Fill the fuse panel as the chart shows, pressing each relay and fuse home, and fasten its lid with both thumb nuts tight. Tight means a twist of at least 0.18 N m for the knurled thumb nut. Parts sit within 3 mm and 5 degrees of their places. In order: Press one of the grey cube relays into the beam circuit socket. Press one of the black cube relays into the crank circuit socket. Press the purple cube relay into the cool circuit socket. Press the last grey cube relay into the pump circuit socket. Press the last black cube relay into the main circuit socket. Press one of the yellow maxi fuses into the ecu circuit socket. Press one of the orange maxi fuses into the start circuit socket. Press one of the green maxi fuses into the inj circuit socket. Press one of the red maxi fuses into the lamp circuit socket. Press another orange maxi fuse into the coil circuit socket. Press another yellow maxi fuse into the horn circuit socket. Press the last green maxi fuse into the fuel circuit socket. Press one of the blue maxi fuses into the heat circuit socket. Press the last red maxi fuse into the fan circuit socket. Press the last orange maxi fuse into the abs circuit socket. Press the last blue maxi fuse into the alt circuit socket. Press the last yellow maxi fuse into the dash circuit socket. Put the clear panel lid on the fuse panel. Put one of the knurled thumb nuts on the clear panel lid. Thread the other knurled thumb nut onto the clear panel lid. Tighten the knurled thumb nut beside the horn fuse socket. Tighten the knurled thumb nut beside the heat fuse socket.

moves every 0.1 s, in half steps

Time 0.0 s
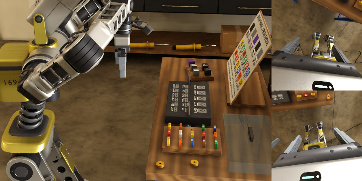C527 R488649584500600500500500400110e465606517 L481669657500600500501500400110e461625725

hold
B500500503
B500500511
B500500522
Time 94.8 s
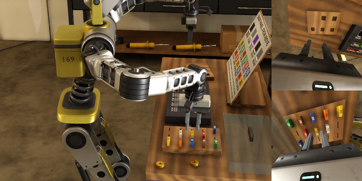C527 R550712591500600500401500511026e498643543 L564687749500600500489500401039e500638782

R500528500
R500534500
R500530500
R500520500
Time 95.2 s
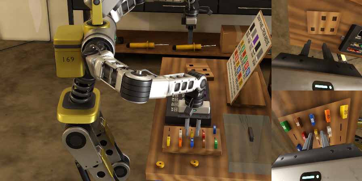C527 R550719591500600500401500511026e499645543 L564687749500600500489500401039e500638782

R500512500
hold
hold
R500498500500498500474
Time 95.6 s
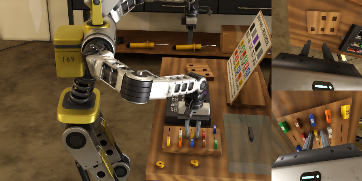C527 R550720591500600500401500511026e500645543 L564687749500600500489500401039e500638782

hold
hold
hold
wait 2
R500484500
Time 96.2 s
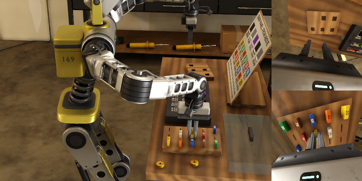C527 R550719591500600500401500510008e500645543 L564687749500600500489500401039e500638782

R499462502
R498428506
R497402515e496468502
R496402546e518456517
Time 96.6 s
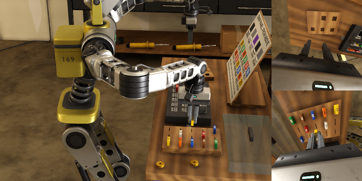C527 R550702594500600500401500511008e498641543 L564687748500600500489500401039e500638782

R493420579
R489454608
R488482624
R485496632
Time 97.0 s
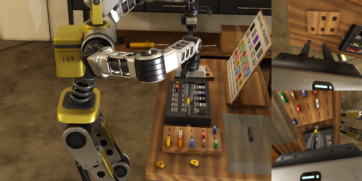C527 R547694617500600499401500510008e510633553 L564687749500600500489500401039e500638782

R487500633e577472587
R487500633e572474598
R487500633503502499500e564478607
R487504633
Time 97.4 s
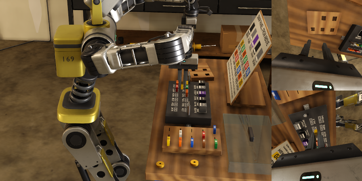C527 R544694645500600499401500511008e526627574 L564687749500600500489500401039e500638782

R487508628
R490524606
R494540578
R498554547
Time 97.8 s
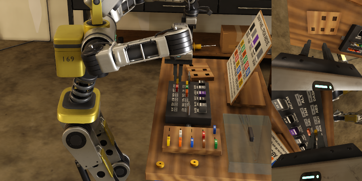C527 R542700666500600500401500511008e534629595 L564687749500600500489500401039e500638782

R501560524
R501556510
R501544503
R500524500
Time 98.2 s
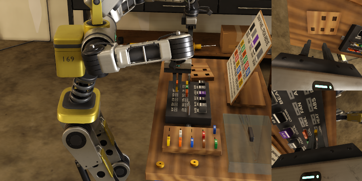C527 R542711668500600500401500511008e537635599 L564687749500600500489500401039e500638782

hold
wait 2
R500502500
R500504500
R500508500
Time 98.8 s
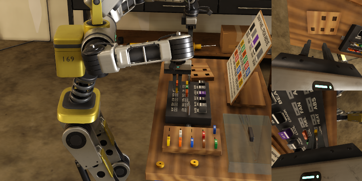C527 R542711668500600500401500511008e537635599 L564687749500600500489500401039e500638782

R500512500
R500512500
R500512500
R500514500
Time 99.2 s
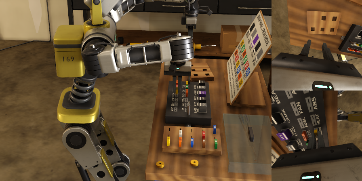C527 R542713668500600500401500511008e537636599 L564687749500600500489500401039e500638782

R500516500e501500503
R500516500
R500518500
R500522500
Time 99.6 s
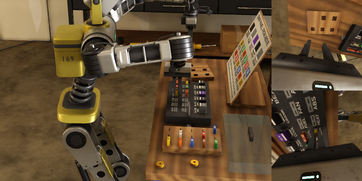C527 R542714668500600500401500511008e537636600 L563687748500600500489500401039e500638782

R500524500
R500520500
hold
hold
R500510500
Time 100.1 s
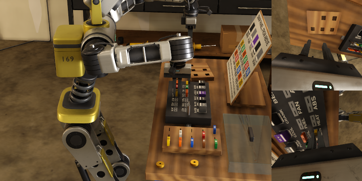C527 R542716668500600500401500511008e537637600 L563687748500600500489500401039e500638782

R500502500499500502514
R500500500
hold
R500498500
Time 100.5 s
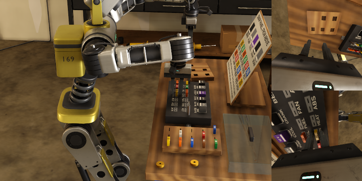C527 R542716668500600500401500511022e537637600 L564687749500600500489500401039e500638782

R500496500
R500484500
R501468498
R503442492
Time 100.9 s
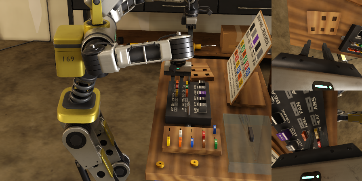C527 R542712668500600500401500511022e537635600 L564687749500600500489500401039e500638782

R507426478500500500504
R514432449
R523454422
R530478400
